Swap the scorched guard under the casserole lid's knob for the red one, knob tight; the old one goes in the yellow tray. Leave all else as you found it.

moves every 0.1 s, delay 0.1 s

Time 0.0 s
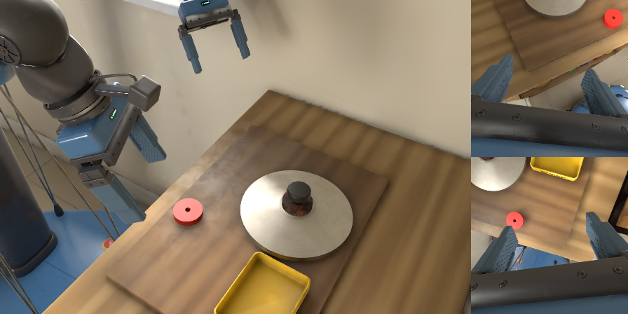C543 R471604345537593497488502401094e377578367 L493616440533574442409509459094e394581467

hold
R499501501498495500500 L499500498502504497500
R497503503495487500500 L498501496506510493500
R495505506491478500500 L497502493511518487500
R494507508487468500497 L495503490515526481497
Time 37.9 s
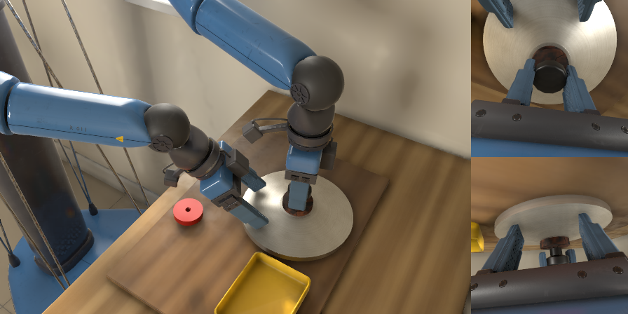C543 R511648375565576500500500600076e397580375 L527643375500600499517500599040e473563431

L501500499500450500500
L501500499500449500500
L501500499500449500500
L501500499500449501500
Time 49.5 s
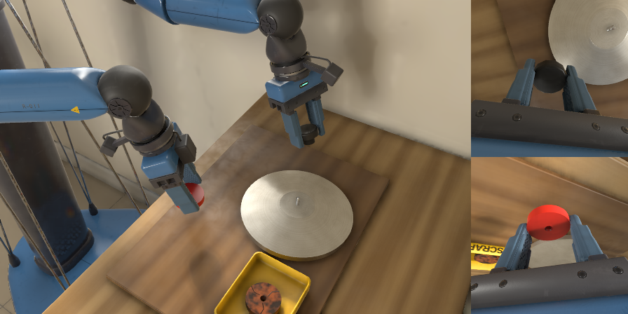C543 R482641375535594500500500600053e382581375 L534633402528594481417514446040e451579459

R549493500
R552496500
R552497500
R550497500
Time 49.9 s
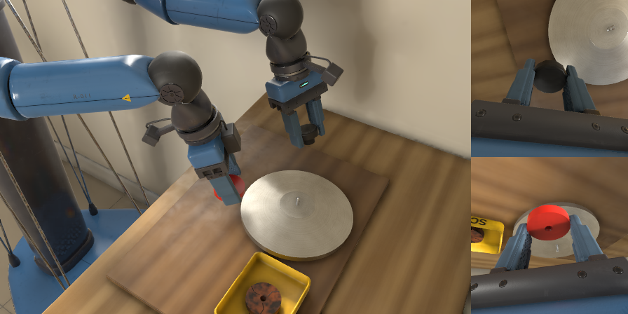C543 R502637375534594500500500600053e402580375 L534633402528594481417514446040e451579459

R548497500
R545497500
R534498500
R522499500
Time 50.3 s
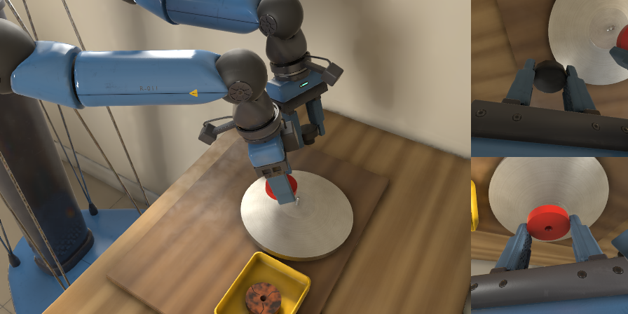C543 R523636375534594500500500600053e424572375 L534633402528594481417514446040e451579459

R510499500
hold
R499499500
hold
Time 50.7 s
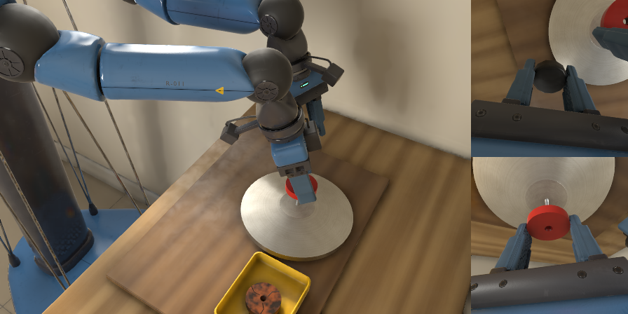C543 R530636375534594500500500600053e430569375 L534633402528594481417514446040e451579459

R500501500
R500507500
R499512500
R499512500
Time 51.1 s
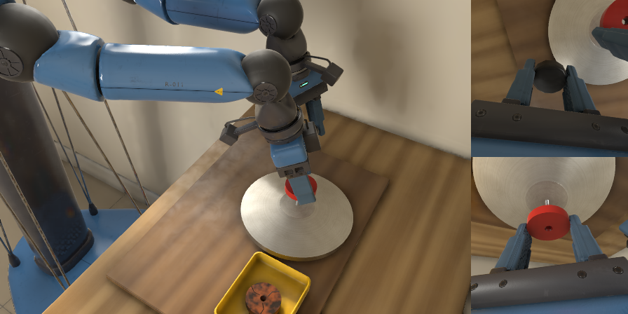C543 R529637375535594500500500600053e430568375 L534633402528594481417514446040e451579459

R499510500
R499508500
R499507500
R500507500
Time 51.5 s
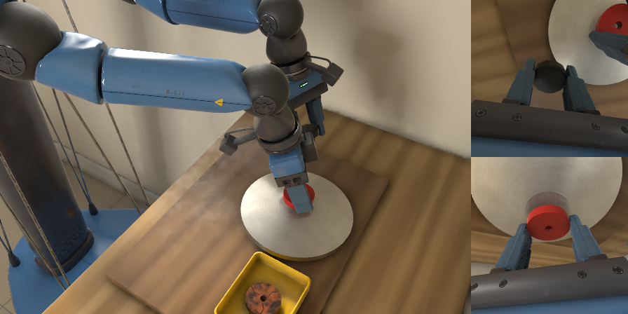C543 R529642375534594500500500600053e431568375 L534633402528594481417514446040e451579459

R500508500
R500507500
R500506500
R500504500
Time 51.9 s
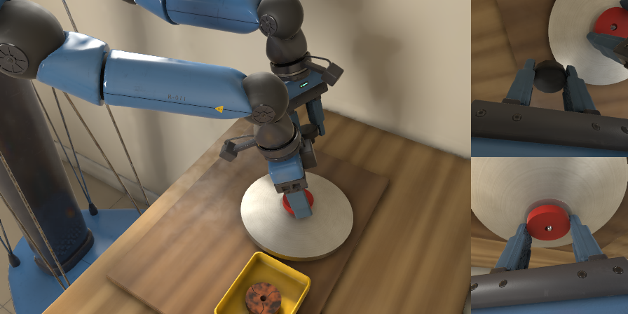C543 R529645375535594500500500600053e432567375 L534633402528594481417514446040e451579459

hold
hold
R499501501500500500519
hold
hold
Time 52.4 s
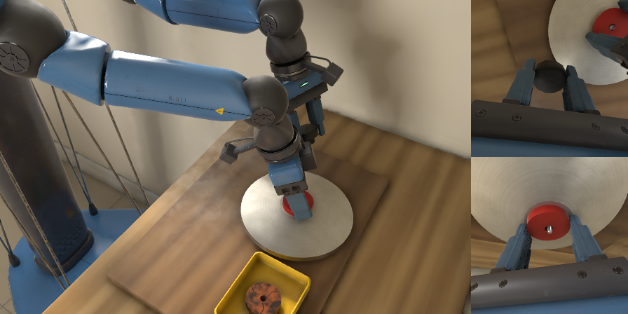C543 R529646375535594500500501600053e433567375 L534633402528594481417514446040e451579459

hold
hold
hold
R496497500501500500503
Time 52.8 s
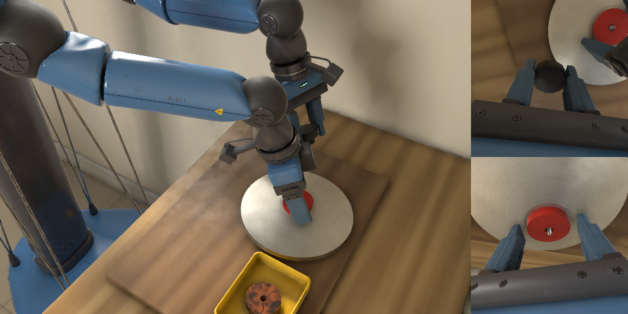C543 R529647375535594500500500600072e432567375 L534633402528594481417514446040e451579459

R489493499500500499500
R483493499500500495500
R479497500500500490500
R477500500500500486500 L498499495501500501500
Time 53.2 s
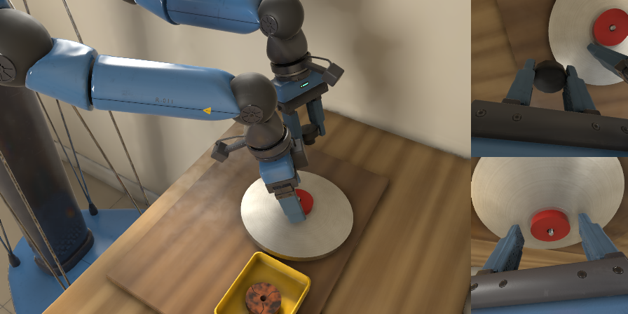C543 R525645375537593500500500600075e425571375 L534633402528594481417514446040e451579459

R476501501500500484500 L496499486503500504500
R477502500500500484500 L494500475506500508500
R481504499500500486500 L493501464508500511500
R487506499500500491500 L492501459508500513500
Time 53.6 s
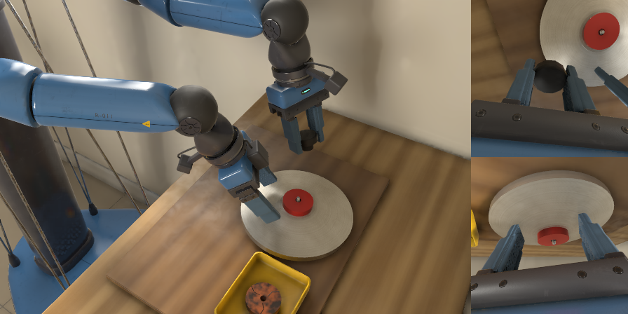C543 R515645375557582500500500600075e403579375 L532633396522596485416511446040e456578454

R494509500500500495500 L491500459508500513500
R499510500 L492499465507500511500
R500509500 L494498475505500508500
R500507500 L496498486503500504500
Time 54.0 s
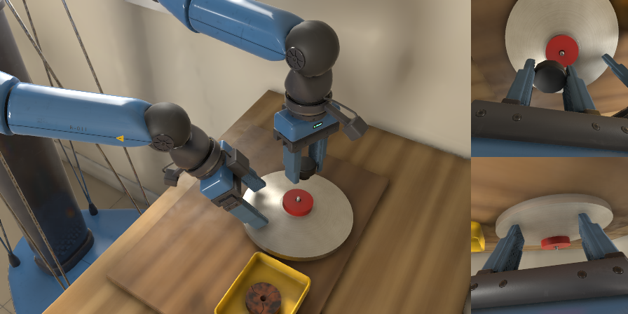C543 R511648375564577500500500600075e397580375 L529633379504600497415502447040e469568436

L499499494
L502501499500500501500
hold
hold
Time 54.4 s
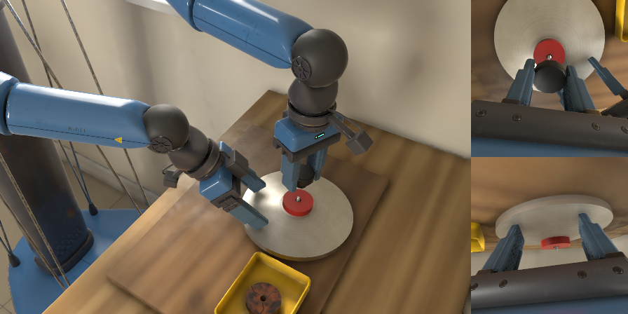C543 R511648375565576500500500600075e397580375 L527633375500600500415500447040e472565432

L501507500
L501515500
L501517500
L502515500
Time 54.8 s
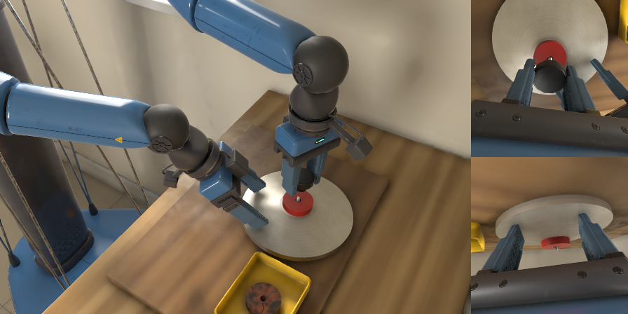C543 R511648375565576500500500600075e397580375 L527636375500600500415500447040e473564431

L502512500
L501509500
L500507500
L501506500500504500500
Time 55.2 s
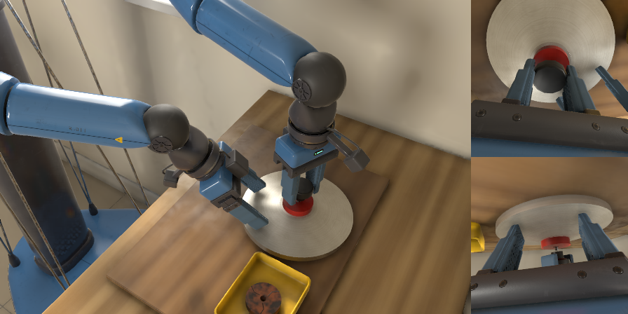C543 R511648375565576500500500600075e397580375 L528641376500600500415500447040e474563431

L502504500500523500500
L502504500500544500500
L502504500500553500500
L502504500500555501500
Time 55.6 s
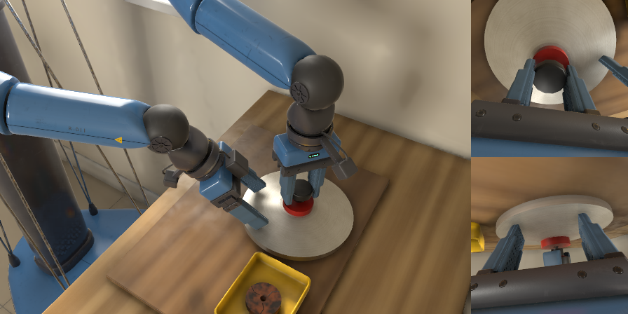C543 R511648375565576500500500600075e397580375 L528642376501600500402501478040e474563430

L502503499500555501500
L502503499500555501500
L502503499500555500500
L502503499500556500500
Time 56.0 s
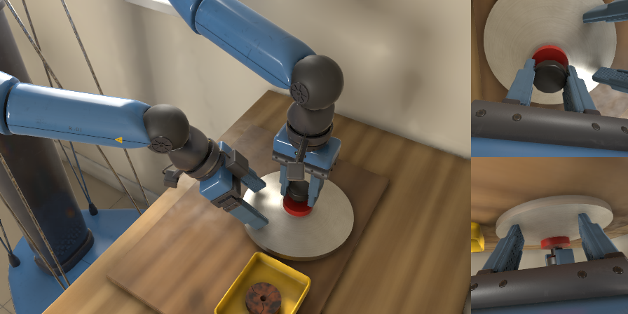C543 R511648375565576500500500600075e397580375 L528642376501600499418501558040e474563431

L502503499501555500500
L502503499501555500500
L502503499501555500500
L502503499501555500500
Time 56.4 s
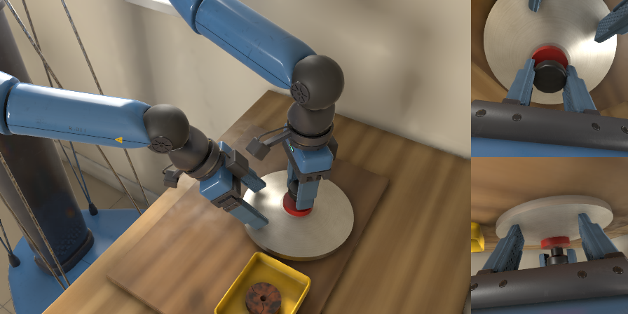C543 R511648375565576500500500600075e397580375 L528642375500600499488501599040e474563431

L502503499501555500500
L502503499501556500500
L502503499500556500500
L502503499500555499500
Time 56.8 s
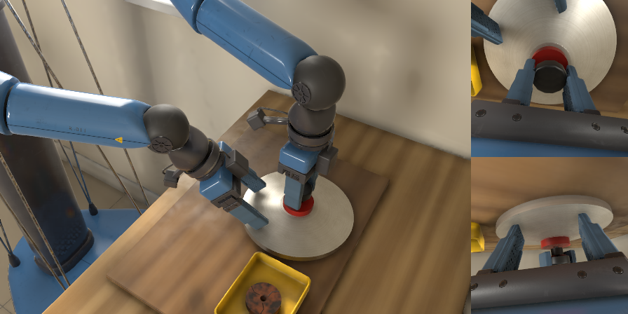C543 R511648375565576500500500600075e397580375 L528642375499600500566501575040e474563430

L502503499500555499500
L502503499500556499500
L502503499500555499500
L502503499500555499500
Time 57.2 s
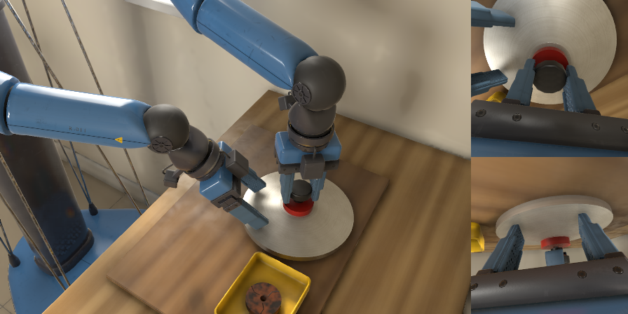C543 R511648375565576500500500600075e397580375 L527642375499600500600501501040e474563430

L502503499500555499500
L502503499500556499500
L502502499500555499500
L502502499499555500500
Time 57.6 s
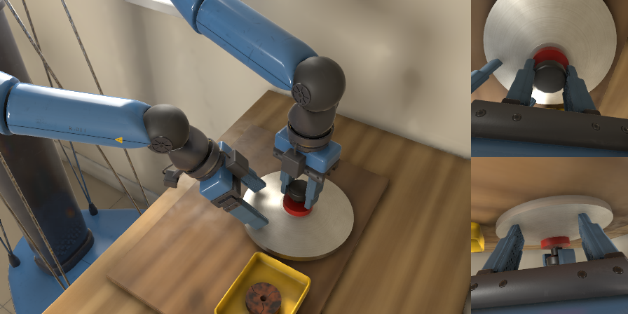C543 R511648375565576500500500600075e397580375 L527642375499600501568501427040e474563430

L502501499499556500500
L502500499499555500500
L502500499499555500500
L502499499499551500500
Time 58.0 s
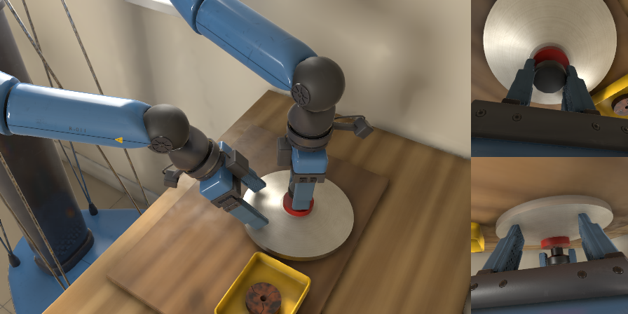C543 R511648375565576500500500600075e397580375 L527643376500600501491501400040e474563430

L502499499499532500500
L502499499499511500500
hold
hold
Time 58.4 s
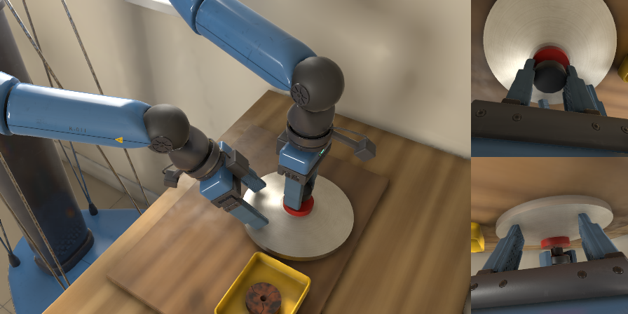C543 R511648375565576500500500600075e397580375 L527643376500600501445501417040e474563430

L502499499499500500510
L502499499499500500508
hold
hold
L500502500500487500500
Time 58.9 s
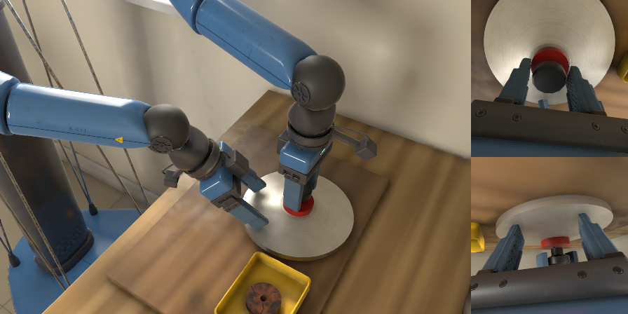C543 R511648375565576500500500600075e397580375 L528642375500600500445500417049e474563430

L501502500500465500500
L501502500500450500500
L501502500500446500500
L501501499500446501500
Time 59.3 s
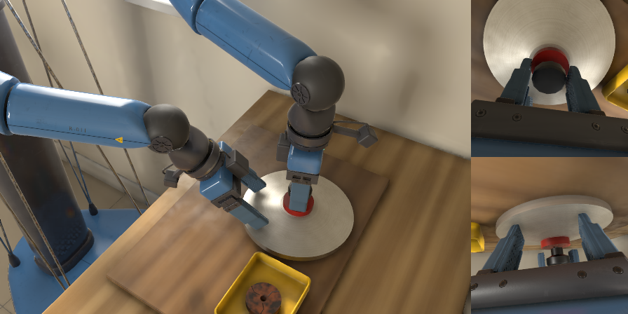C543 R511648375565576500500500600075e397580375 L528642375501600500487500401048e474563430

L501501499500445501500
L501501500500445500500
L501500500500445500500
L501500500500445500500
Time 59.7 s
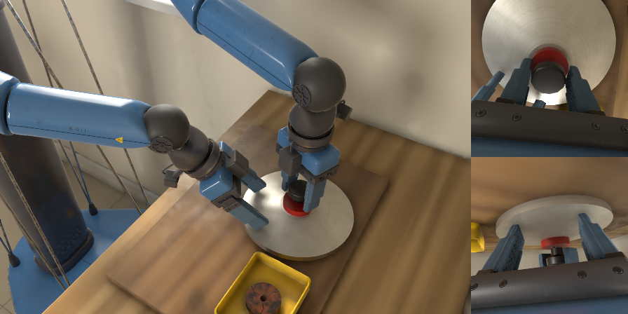C543 R511648375565576500500500600075e397580375 L528643375500600500565500424048e474563430

L501501500500446500500
L501501500500446500500
L501501499500445500500
L501501500500445501500
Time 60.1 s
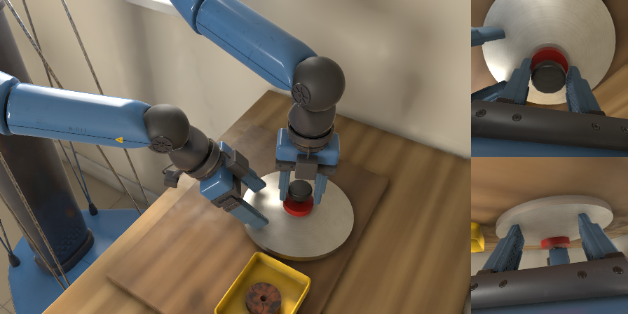C543 R511648375565576500500500600075e397580375 L528643375500600500600500497048e474563430

L501500500500445501500
L501500500500446500500
L501500499500446500500
L500501500500446500500
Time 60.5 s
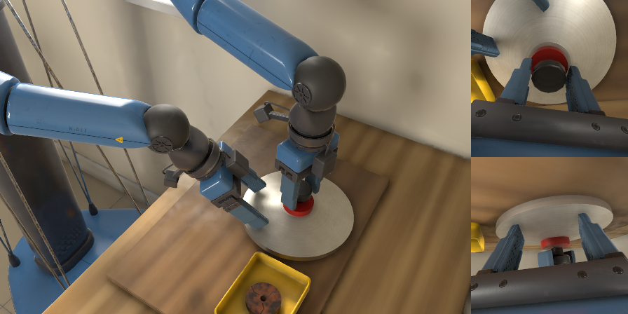C543 R511648375565576500500500600075e397580375 L528643375500600500569500572048e474563430

L501501500500445500500
L501501500500445500500
L501500499500445500500
L501501499500446500500
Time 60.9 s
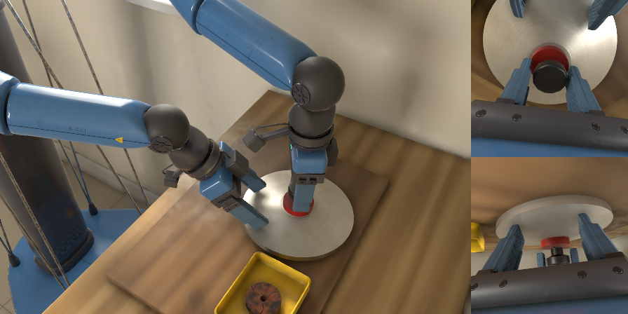C543 R511648375565576500500500600075e397580375 L528643375500600500492500600048e474563430

L501501500500446500500
L501500500499445500500
L501500500499445500500
L501501500500446501500
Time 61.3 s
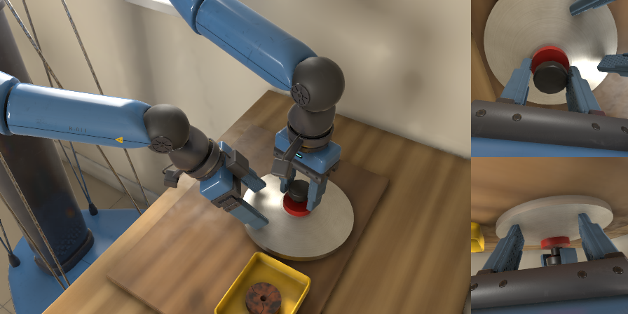C543 R511648375565576500500500600075e397580375 L528643375501600500421501561048e474563430

L501501500500446501500
L501501500500445500500
L501501500500445500500
L501500499500458500500
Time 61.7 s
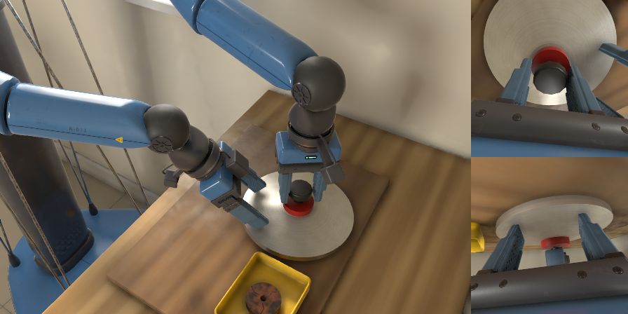C543 R511648375565576500500500600075e397580375 L528643375500600500402500482048e474563430

L501500500500480500500
hold
L501501500
L501501499500500500481
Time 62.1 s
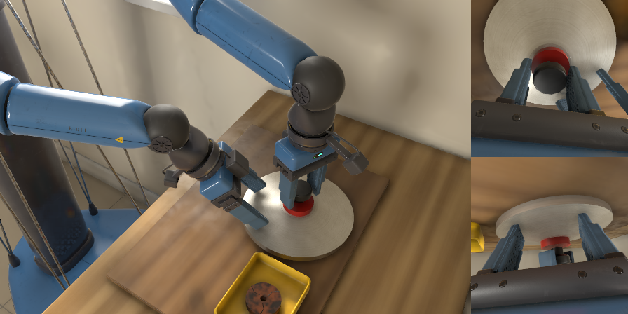C543 R511648375565576500500500600075e397580375 L528643375500600500416500446048e474563430

hold
hold
hold
hold
hold
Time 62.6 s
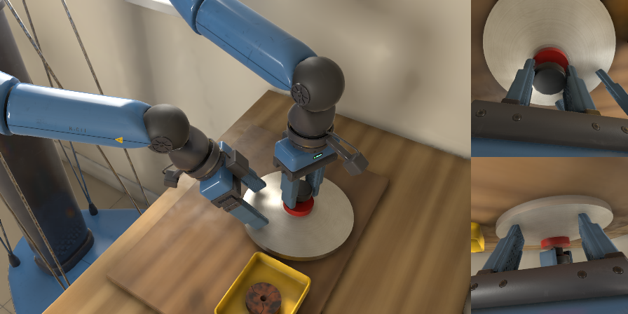C543 R511648375565576500500500600075e397580375 L528643375500600500416500446040e474563430

L501501500500513500500
L501501500500535500500
L501501500501550500500
L501501500501554500500
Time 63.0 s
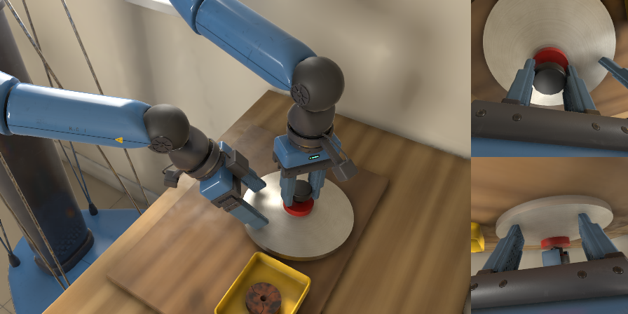C543 R511648375565576500500500600075e397580375 L528643375500600500402500479040e474563430

L502501500500554500500
L502501500500554500500
L502501500500555500500
L503501500500555500500
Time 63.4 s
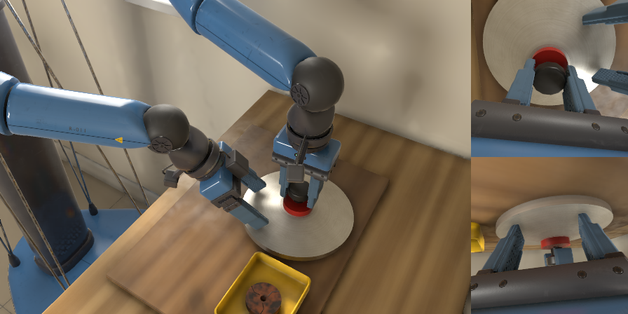C543 R511648375565576500500500600075e397580375 L527643375500600500418500558040e474563430

L503501500500555500500
L503501500500555500500
L503501500500555500500
L503501499500554500500
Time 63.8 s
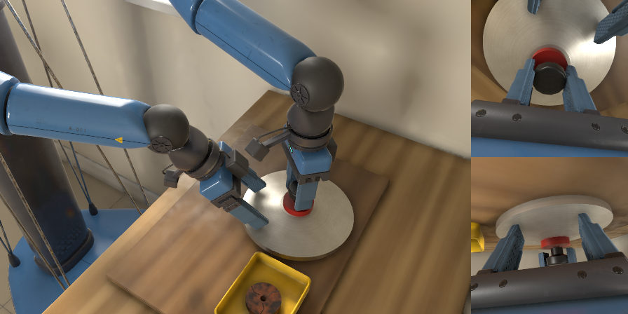C543 R511648375565576500500500600075e397580375 L527643375500600500489500599040e474563430

L503501499500554500500
L503501499500555500500
L503501499500555500500
L503501498500555500500
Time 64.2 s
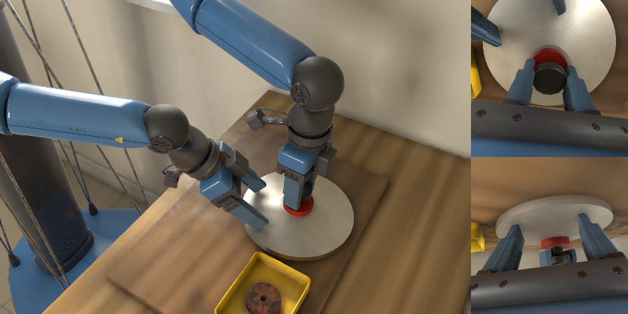C543 R511648375565576500500500600075e397580375 L527643376500600500566500575040e474563430

L503501498500555500500
L503501498499555500500
L502501498499554500500
L502501498500554500500
